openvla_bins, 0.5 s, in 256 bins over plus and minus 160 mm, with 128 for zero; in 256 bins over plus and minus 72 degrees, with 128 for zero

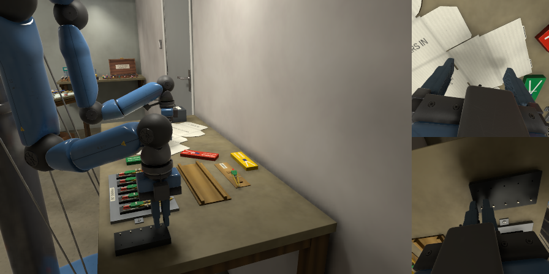R -107 199 677, 1 95 31, -95 11 -30, 11. L -168 -13 1275, 2 95 31, 13 31 -94, 94. Base. Camera 441, -2 -95 -31

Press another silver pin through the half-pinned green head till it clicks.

128 134 130 128 128 128 30 128 128 128 128 128 128 255 128 128 128
